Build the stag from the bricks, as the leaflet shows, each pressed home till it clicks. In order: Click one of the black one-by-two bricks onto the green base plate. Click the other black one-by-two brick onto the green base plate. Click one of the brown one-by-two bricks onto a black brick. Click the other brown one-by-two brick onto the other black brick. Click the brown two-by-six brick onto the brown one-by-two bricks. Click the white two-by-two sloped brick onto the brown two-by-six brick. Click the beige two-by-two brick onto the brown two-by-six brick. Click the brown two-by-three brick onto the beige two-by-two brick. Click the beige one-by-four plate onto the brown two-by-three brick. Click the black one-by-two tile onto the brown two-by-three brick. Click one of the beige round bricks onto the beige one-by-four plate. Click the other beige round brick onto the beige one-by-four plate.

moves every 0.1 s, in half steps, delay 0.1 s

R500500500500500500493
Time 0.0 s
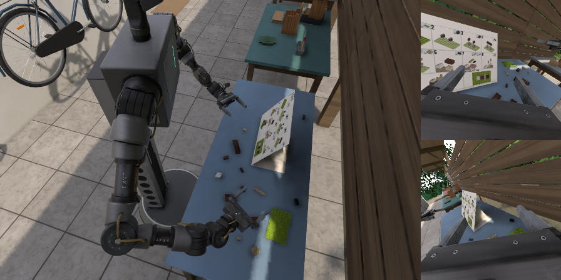C551 R541714347576512564564508423110e428680305 L537738492564514424424494435110e451690576

R499500515495504504500 L500480500
R497502541490510511482 L500450500502500501500
R495502572483514516500 L497418505505500503500
R493502588480520521488 L494398512507502504500
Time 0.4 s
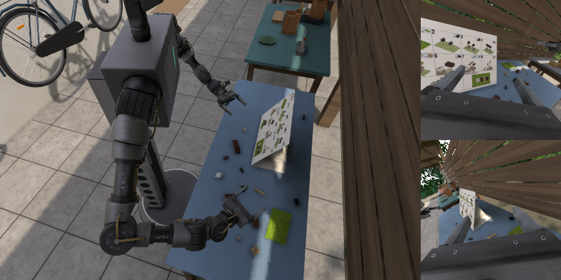C551 R541715354578521559559507420092e426681306 L537729492564516424424495435110e451685581

R493502597478522525500 L488392528510502507500
R491504601477524527489 L481394546515504510500
R491504601479524528500 L472404564519504512500
R489504600481524528491 L467412578520504513500
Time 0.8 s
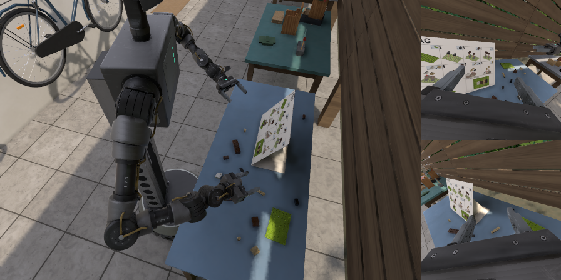C551 R540715371581539545547504412070e427686310 L534712498561525425423496436110e452672590

R489504596481524528500 L464420583520504513500
R489506591483524529497 L463424586522504514500
R495516576486518524500 L464426585522504514500
R505528552491512518500 L465428581522504514500
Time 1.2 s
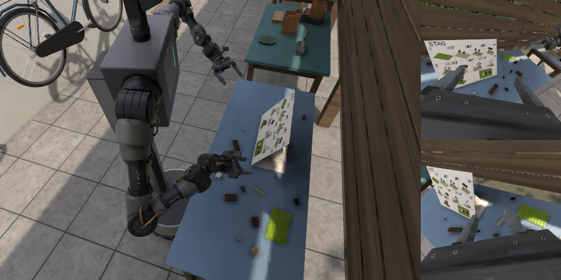C551 R538716391577559526531501405058e439702328 L526695517556543429422498437110e454627604

R506532528495506509500 L473448567520504510500
R503520508498504504500 L484480544514504507500
L494502521507502504500
R500498500
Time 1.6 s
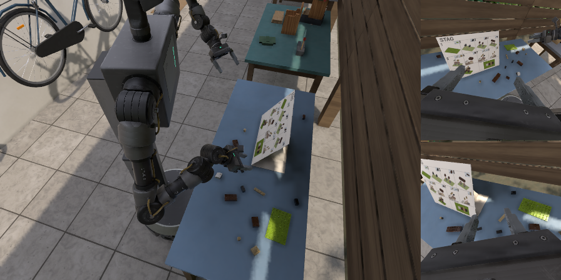C551 R539721394575563522528500404058e439707337 L523688526552553433421500439110e458604602

L499504506
L501502503
hold
hold
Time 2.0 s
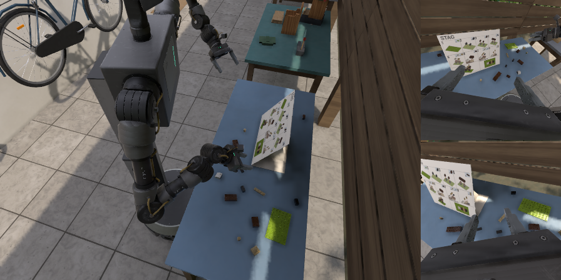C551 R539720395575563522528500404058e439708338 L522689527552553433421500439110e458603602

hold
hold
R498500499 L500500500
hold
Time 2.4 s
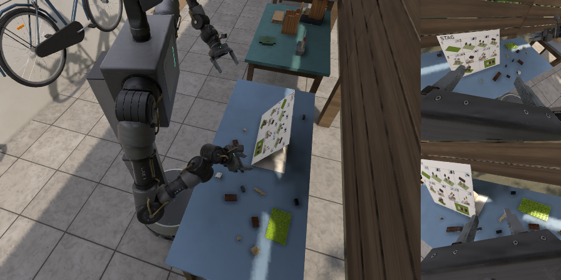C551 R539720394575562522528500404058e439708338 L522689527552553433421500439110e458603602

hold
L499498497
R500502500 L499502497
R500510500e503510499 L500510500e497512501
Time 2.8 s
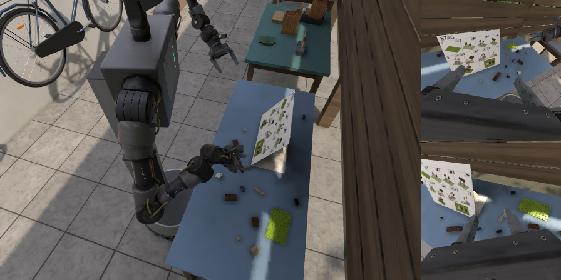C551 R539721394575562522528500404058e439707338 L522689526552553433421500439110e458603602

R500522500e503522499 L500524500e497524501
R500534500e504536497 L500534500e498534499
R500544500e501546503 L500544500e500544500
R500554500e494552508 L500554500e499554502
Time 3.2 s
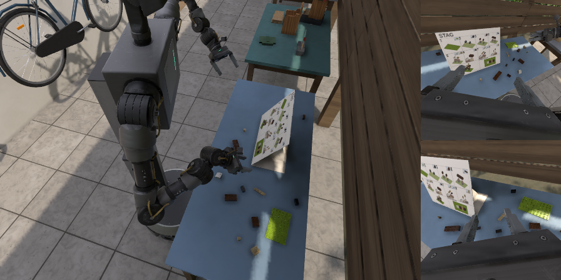C551 R539726394575562522528500404058e439713338 L522695526552553433421500439110e457610602

R500560500e488556514 L500560500e498562504
R500558500e489554512 L500558500e498562504
R500554500e495550506 L500552500e499554502
R500546500e503546499 L500544500e500544500
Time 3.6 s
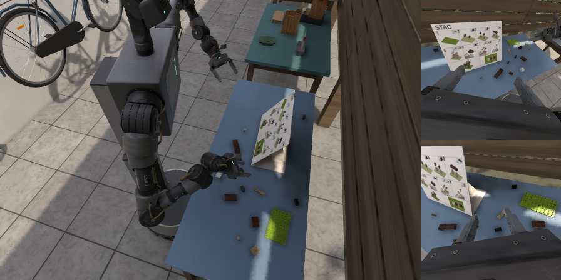C551 R539736394575563522528500404058e437721339 L522705526552553433421500439110e457619602

R500546500e503546499 L500544500e501544498
R500546500e502548501 L500546500e500546500
R500550500e499548502 L500550500e500550500
R500546500e503546499 L500546500e500546500
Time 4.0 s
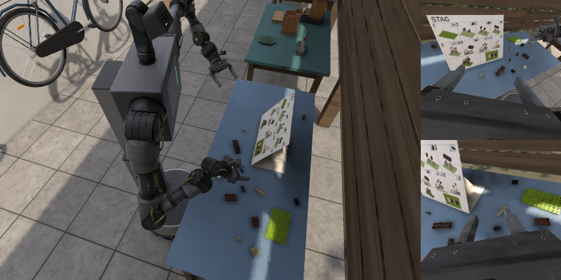C551 R539746394575563522528500404058e437731339 L522714526552553433421500439110e457628602

R500546500e501548498 L500548500e500546500
R500546500e503548499 L500546500e500546500
R498548499e501548498 L500548500e500546500
R498548499e500548500 L500548500e500548500
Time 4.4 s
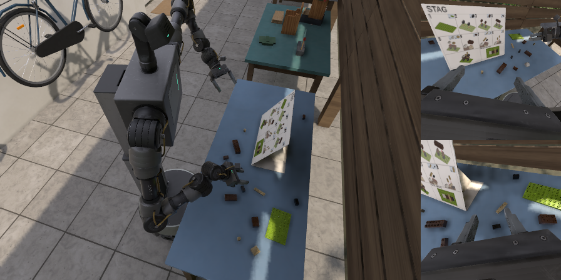C551 R539756394575562522528500404058e437742339 L522724527552553433421500439110e457639602

R500550500e499550502 L498550499e500550500
R500548500e502548501 L500548500e500548500
R500546500e503546499 L500546500e500546500
R500544500e503546499 L500544500e500544500
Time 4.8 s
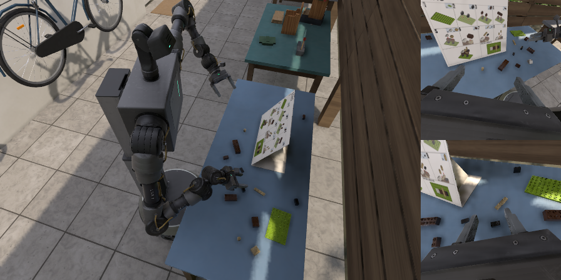C551 R539765394575562522528500404058e437751339 L522734527552553433421500439110e457648602

R500544500e504546497 L501542498e500542500
R500538500e513542488 L500536500e501536498
R500526500e514532487 L500526500e501524498
R500514500e509516491 L500514500
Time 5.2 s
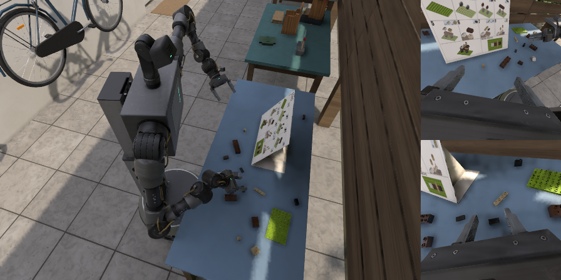C551 R539772394575563522528500404058e439759338 L522741527552553433421500439110e457655602

Re504504497
L498502499
hold
hold
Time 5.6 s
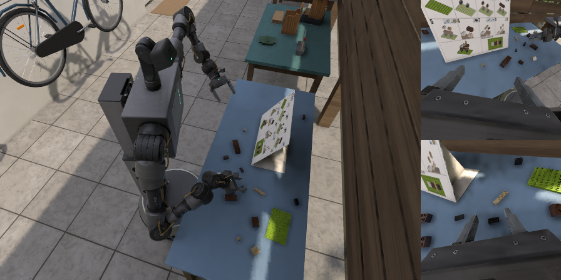C551 R539773394575562522528500404058e439760337 L522741527552553433421500439110e457656602

hold
R506520501e486512524
R512540504500500500494e475520545
R513556505e468522553
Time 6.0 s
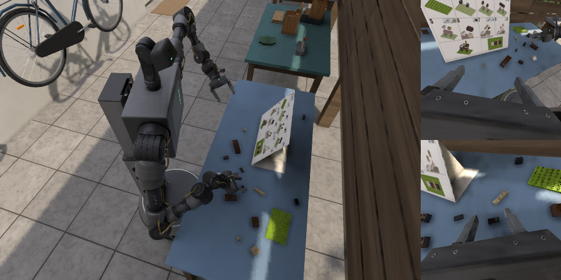C551 R540775395575562522528500404058e438760338 L522741526552553433421500439110e457656602

R512556504500500500488e474516543
R506548501e480510530
R503536499
R501518498
